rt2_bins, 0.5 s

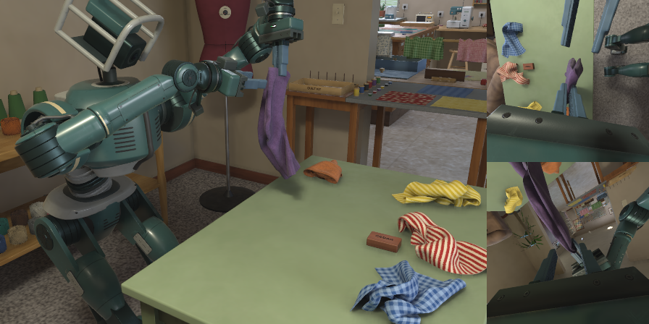R 456 63 1154, 28 95 -17, -93 31 21, 43. L 479 146 1163, 14 -27 -95, -94 25 -21, 6. Base. Camera 1036 -873 1362, -51 78 -35, 84 54 -2

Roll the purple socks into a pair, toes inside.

0 133 146 118 125 130 128 156 128 128 128 128 128 128 239 128 128 128
